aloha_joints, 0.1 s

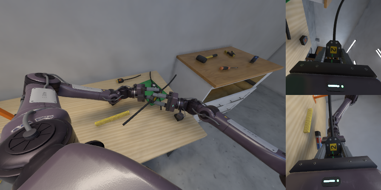R joints 65 27 -87 85 -12 40 -26, 476 158 1014, -18 98 -4, 7 5 100, 49. L joints 76 72 -115 103 31 38 -8, 522 164 1010, 42 -91 3, 8 8 99, 50. Torso joints 722. Base. Head 29 47. Camera 126 41 1433, 60 33 -73, 49 -87 0
[1.326, 1.265, -2.015, 1.794, 0.533, 0.659, -0.139, 0.45, 1.137, 0.469, -1.513, 1.488, -0.211, 0.695, -0.462, 0.45, 0.722, 0.000, 0.000, 0.000, 0.508, 0.816]

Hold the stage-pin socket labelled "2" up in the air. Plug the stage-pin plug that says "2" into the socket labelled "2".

[1.316, 1.272, -2.016, 1.788, 0.549, 0.700, -0.134, 0.36, 1.131, 0.478, -1.501, 1.475, -0.204, 0.681, -0.453, 0.36, 0.722, 0.000, 0.000, 0.000, 0.507, 0.816]
